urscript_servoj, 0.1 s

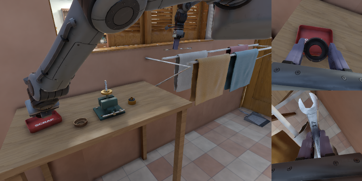R joints 2 119 -11 133 -55 13 -74, 339 -410 257, 12 7 -99, 50 -87 0, 18. L joints 76 61 -118 70 6 10 -89, 667 455 90, 77 -29 -57, -36 -93 0, 56. Torso joints 448. Base. Camera 65 742 370, 45 -82 -36, -88 -46 -4
servoj([0.0314, 2.0841, -0.1908, 2.3267, -0.9675, 0.2306, -1.2967]) # right
rq_move(206) # right
servoj([1.3294, 1.0583, -2.0568, 1.2249, 0.0993, 0.1672, -1.5603]) # left
rq_move(103) # left
set_torso([0.448])
set_base([0.000, 0.000, 0.0000])

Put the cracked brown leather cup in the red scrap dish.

servoj([0.0331, 2.0850, -0.1916, 2.3263, -0.9678, 0.2324, -1.2974]) # right
rq_move(234) # right
servoj([1.2843, 0.9354, -2.0260, 1.0634, 0.0985, 0.2031, -1.5224]) # left
rq_move(108) # left
set_base([0.000, 0.000, 0.0004])
